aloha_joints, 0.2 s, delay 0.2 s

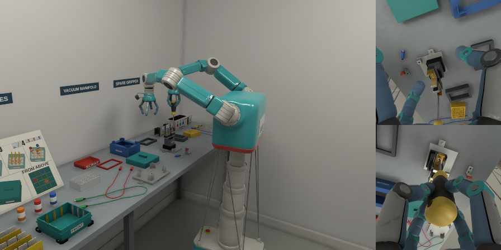R joints 129 29 -110 75 -43 76 90, 470 -27 1155, 1 1 -100, -83 55 0, 23, tips 0 -15 123, 20 0 122, 0 21 122, -18 0 122. L joints 118 38 -112 65 -49 80 59, 552 157 1128, 0 0 -100, 94 35 0, 60, tips 0 37 123, 95 0 110, 0 -36 123, -93 0 111. Torso joints 479. Base. Camera -329 1670 1549, 36 -89 -27, -92 -39 4
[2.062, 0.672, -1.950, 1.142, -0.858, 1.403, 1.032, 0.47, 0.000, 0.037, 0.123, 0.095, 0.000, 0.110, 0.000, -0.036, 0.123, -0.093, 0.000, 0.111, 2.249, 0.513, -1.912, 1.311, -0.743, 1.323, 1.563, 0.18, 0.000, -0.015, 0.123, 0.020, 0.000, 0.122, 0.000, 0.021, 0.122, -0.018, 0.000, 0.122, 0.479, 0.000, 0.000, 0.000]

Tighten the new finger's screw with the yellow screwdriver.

[2.062, 0.672, -1.950, 1.143, -0.858, 1.403, 1.032, 0.48, 0.000, 0.037, 0.123, 0.097, 0.000, 0.108, 0.000, -0.037, 0.123, -0.096, 0.000, 0.108, 2.136, 0.537, -1.721, 1.301, -0.900, 1.419, 0.676, 0.06, 0.003, 0.015, 0.101, -0.022, -0.001, 0.085, 0.009, -0.019, 0.090, 0.017, -0.001, 0.093, 0.479, 0.000, 0.000, 0.000]
